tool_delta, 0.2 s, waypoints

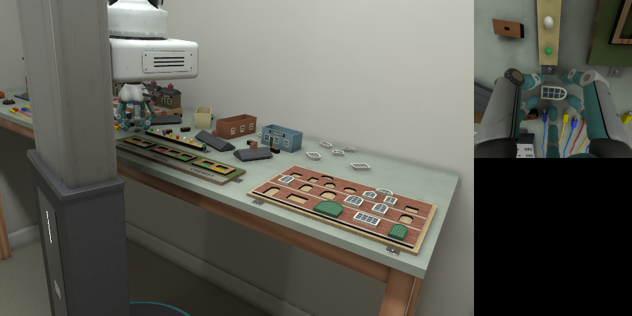R -336 372 1268, 0 100 0, -100 0 -6, 57, tips 0 -37 146, 35 -11 146, 21 29 147, -21 29 146, -34 -11 147. Base. Camera 1244, 2 35 94, 100 -6 0

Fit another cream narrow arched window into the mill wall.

R501500504500500500491t500504500i496501500m497496500r503496500l505501500 B500500500
